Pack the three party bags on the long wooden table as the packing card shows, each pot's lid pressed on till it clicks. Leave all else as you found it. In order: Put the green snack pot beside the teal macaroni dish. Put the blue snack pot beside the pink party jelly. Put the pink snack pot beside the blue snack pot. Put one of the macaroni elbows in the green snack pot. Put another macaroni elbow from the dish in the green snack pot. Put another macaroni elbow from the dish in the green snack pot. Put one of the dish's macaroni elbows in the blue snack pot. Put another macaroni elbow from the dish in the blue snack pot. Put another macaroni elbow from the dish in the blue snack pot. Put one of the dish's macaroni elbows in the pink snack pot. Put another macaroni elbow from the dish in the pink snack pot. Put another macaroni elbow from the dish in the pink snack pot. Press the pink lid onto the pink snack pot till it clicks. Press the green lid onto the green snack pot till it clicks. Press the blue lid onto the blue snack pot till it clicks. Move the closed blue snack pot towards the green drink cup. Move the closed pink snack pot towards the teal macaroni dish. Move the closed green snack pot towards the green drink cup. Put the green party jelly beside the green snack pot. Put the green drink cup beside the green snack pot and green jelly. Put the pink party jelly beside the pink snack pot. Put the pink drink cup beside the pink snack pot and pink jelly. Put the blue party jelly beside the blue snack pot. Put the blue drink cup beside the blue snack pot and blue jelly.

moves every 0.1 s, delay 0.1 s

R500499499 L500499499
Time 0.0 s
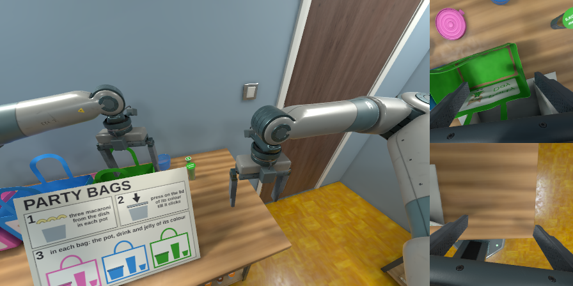C533 R532604318500600500599500512128e617535324 L431597345500600500599500512128e363540294 E492533

E505510
E515532
E526555
E530563
E524549
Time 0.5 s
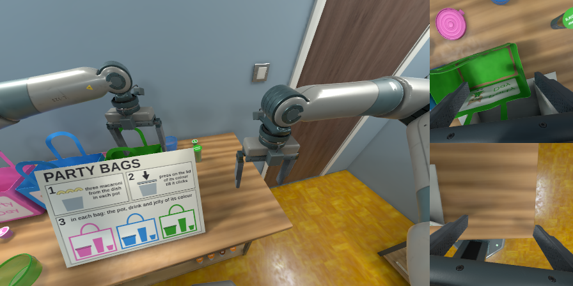C541 R539600317500600500600500505128e623532317 L439594350500600500600500505128e368537304 E496541

hold
hold
hold
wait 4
R500497499 L500496499
R500491499e500493500 L500491499e501492501
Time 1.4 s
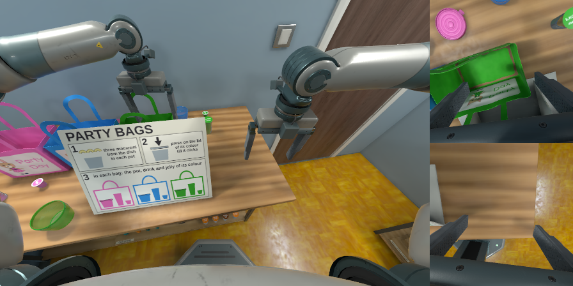C549 R545597315500600500600500498128e629529310 L448591355500600500600500499128e374534314 E500549

R500483499e500485500 L500483499e501485501
R500474499e500478500 L501474498e502478501
R500471498e500475500 L501470498e502476501
R500471499e500475500 L501471499e502475502
R500473499e500475501 L500473499e501475501
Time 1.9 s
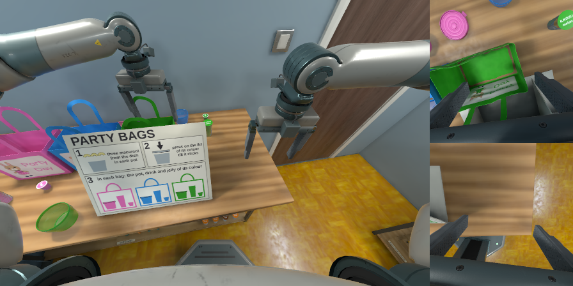C549 R545595315500600500600500498128e629528309 L448589355500600500600500499128e374533314 E500549

R500473499e500475501 L500473499e501474501
R500473499e500475501 L500472499e501474501
R500472499e500475500 L500472499e501474501
R500474499e500477500 L500474499e501476501
R500477499e500479501 L500477498e501479501
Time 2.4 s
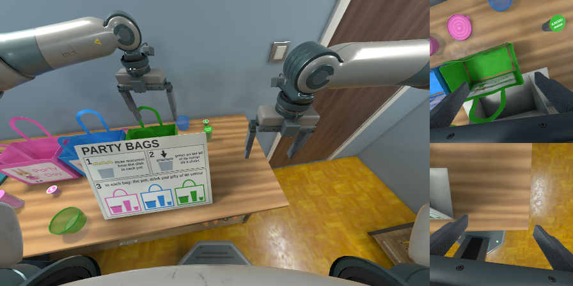C549 R545595315500600500600500498128e629528309 L448589355500600500600500499128e374533314 E500549

R500477499e500478501 L500476499e501478502
R500475499e500476501 L500475499e501476502
R500473499e500475501 L500473499e501474501
R500475498e500476501 L500476498e501476501
R500481498e500481501 L500481498e500479502
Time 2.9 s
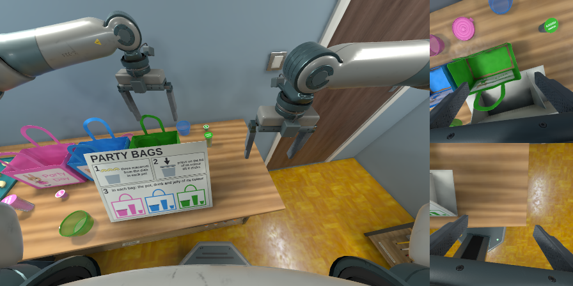C549 R545595315500600500600500498128e629528309 L448589355500600500600500499128e374533314 E500549

L500489499
hold
hold
hold
hold
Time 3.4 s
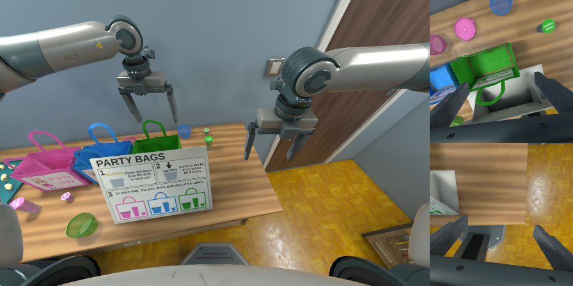C549 R545597315500600500600500498128e629529310 L448591355500600500600500499128e374534314 E500549

hold
B500502501
B498509502
B497519505
B495530507
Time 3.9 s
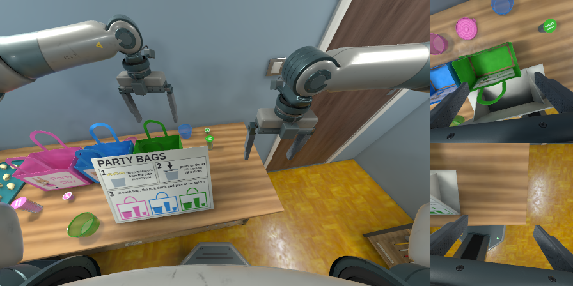C549 R544597315500600500600500498128e628529309 L447591355500600500600500499128e373534314 E500549

B493539510
R495498499 B491548512
B490555514
B489560516
B488563517
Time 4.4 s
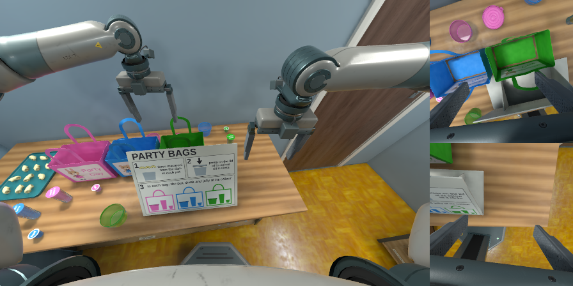C549 R544597315500600500600500498128e632529309 L447591355500600500600500499128e377534315 E500549

B488566517
B488567517
B488567518
B488564517
B489560516
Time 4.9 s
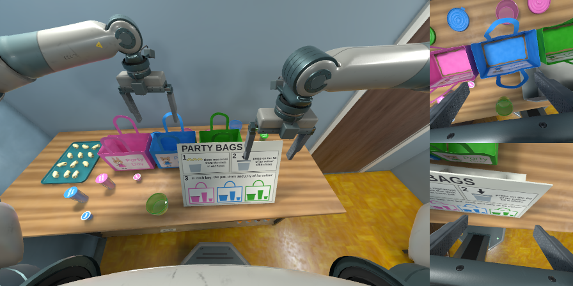C549 R545597315500600500600500498128e633529309 L448591355500600500600500499128e378534315 E500549

B490555514
B492548513
B493540511
B495531508
B496521505
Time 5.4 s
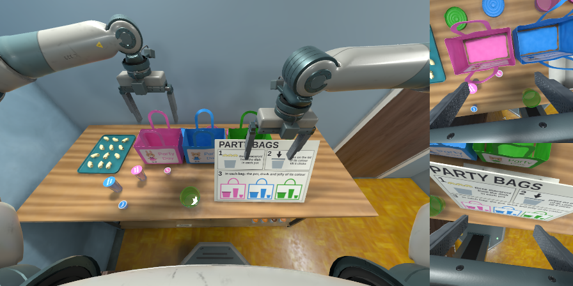C549 R545597315500600500600500498128e632529309 L448591355500600500600500499128e377534315 E500549

B498511503
hold
hold
hold
hold
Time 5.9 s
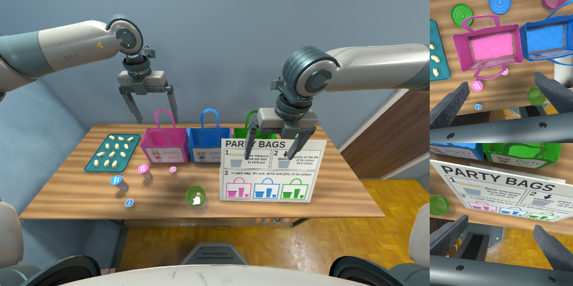C549 R545597315500600500600500498128e629529309 L448591355500600500600500498128e374534314 E500549

L498499498
hold
hold
hold
L502499497
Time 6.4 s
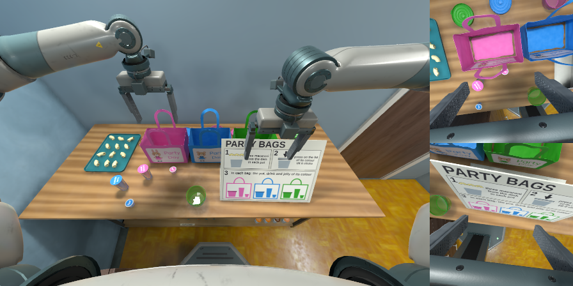C549 R545597315500600500600500498128e629529309 L448591355500600500600500499128e374534314 E500549

L507501490
L513503480
L523508467
L530513457500500500472
L533522453
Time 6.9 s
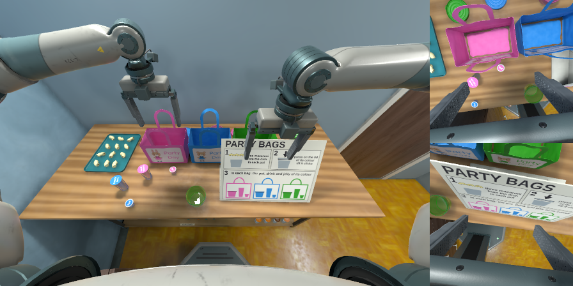C549 R545597315500600500600500498128e629529309 L453593348500600500600500499128e375534314 E500549

L533531453e514510513
L531539456e516514515
L529543458
L527546460
L527546460
